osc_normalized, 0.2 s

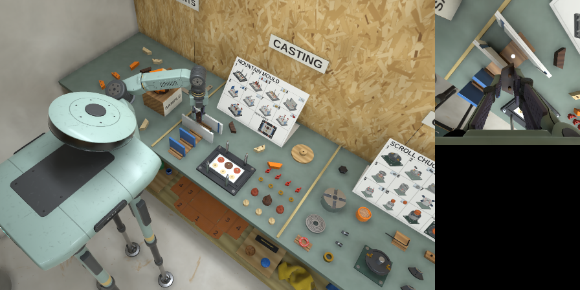R 632 17 146, 0 0 -100, 71 -70 1, 22. Base. Camera -159 -649 1318, 49 33 -81, 62 -78 5

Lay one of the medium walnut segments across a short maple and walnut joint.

[-0.089, 0.328, 0.034, 0.006, -0.003, -0.409, 0.79, 0.000, 0.000, 0.000]
